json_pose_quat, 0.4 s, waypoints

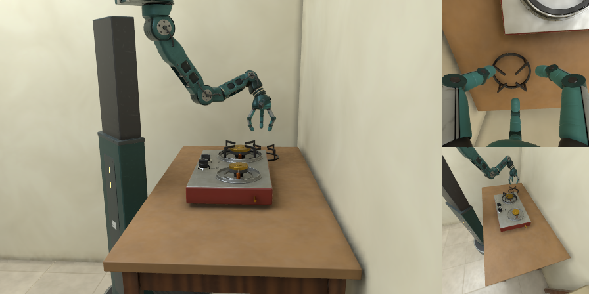R 547 -112 169, 0 0 -100, -29 96 0, 77, tips 0 -47 152, 41 23 152, -41 24 152. Base. Camera -674 -1461 527, 57 79 -24, 81 -59 -1
{"arm": {"position": [0.547, -0.112, 0.169], "rotation": [0.002, 0.145, -0.989, -0.001], "gripper": 0.077, "thumb": [0.000, -0.047, 0.152], "index": [0.041, 0.023, 0.152], "middle": [-0.041, 0.024, 0.152]}, "base": [0.000, 0.000, 0.000]}

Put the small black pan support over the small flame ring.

{"arm": {"position": [0.556, -0.100, 0.144], "rotation": [0.002, 0.190, -0.982, 0.000], "gripper": 0.112, "thumb": [0.000, -0.067, 0.152], "index": [0.058, 0.033, 0.152], "middle": [-0.058, 0.033, 0.152]}}
